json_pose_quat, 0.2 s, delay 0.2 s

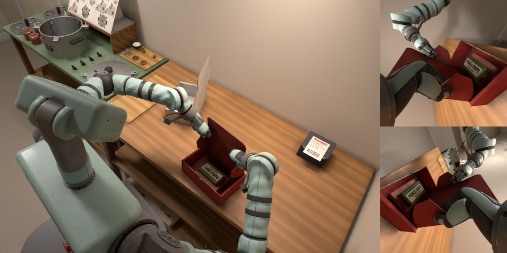R 490 -123 176, 37 8 -93, 5 99 10, 0, tips 13 22 104, 17 33 102, 4 35 102. L 490 42 175, 37 -8 -93, -3 99 -10, 0, tips 14 -23 104, 17 -33 102, 4 -34 102. Base. Camera -45 -400 1005, 47 47 -75, 73 -68 4
{"right": {"position": [0.490, -0.123, 0.176], "rotation": [0.188, 0.032, 0.981, 0.045], "gripper": 0.000, "thumb": [0.013, 0.022, 0.104], "index": [0.017, 0.033, 0.102], "middle": [0.004, 0.035, 0.102]}, "left": {"position": [0.490, 0.042, 0.175], "rotation": [0.186, -0.024, 0.981, -0.047], "gripper": 0.000, "thumb": [0.014, -0.023, 0.104], "index": [0.017, -0.033, 0.102], "middle": [0.004, -0.034, 0.102]}, "base": [0.000, 0.000, 0.000]}

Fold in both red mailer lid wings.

{"right": {"position": [0.465, -0.121, 0.160], "rotation": [0.341, 0.022, 0.938, 0.051], "thumb": [0.014, 0.041, 0.098], "index": [0.016, 0.024, 0.097], "middle": [0.003, 0.035, 0.102]}, "left": {"position": [0.467, 0.042, 0.159], "rotation": [0.340, -0.014, 0.939, -0.056], "thumb": [0.015, -0.042, 0.097], "index": [0.016, -0.025, 0.097], "middle": [0.004, -0.033, 0.101]}}
